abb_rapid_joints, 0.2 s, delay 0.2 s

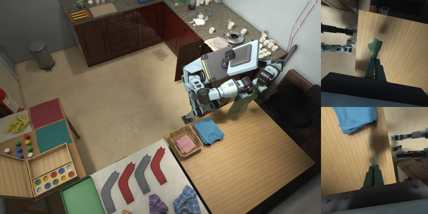R joints 150 25 -81 97 117 -106 -12, 455 -86 1043, -1 0 -100, -100 0 1, 4. L joints 151 25 -81 95 116 -107 -15, 462 92 1045, 0 1 -100, 100 -1 0, 4. Torso joints 278. Base. Camera 1038 -1097 2361, -49 27 -83, 45 89 3
T_ROB_R: MoveAbsJ [150.3,24.7,-80.5,96.6,116.5,-106.4,-12.0], vmax, fine, tool0;
T_ROB_R: g_MoveTo 4.0;
T_ROB_L: MoveAbsJ [150.7,24.9,-81.3,95.2,116.1,-106.9,-14.6], vmax, fine, tool0;
T_ROB_L: g_MoveTo 4.0;
Set_torso [278.4];
Set_base [0.0,0.0,0.0];

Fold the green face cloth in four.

T_ROB_R: MoveAbsJ [150.3,24.6,-80.6,96.6,116.5,-106.4,-12.1], vmax, fine, tool0;
T_ROB_R: g_MoveTo 0.0;
T_ROB_L: MoveAbsJ [150.7,24.9,-81.3,95.2,116.1,-106.9,-14.5], vmax, fine, tool0;
T_ROB_L: g_MoveTo 0.0;
Set_base [-0.1,-0.3,0.0];
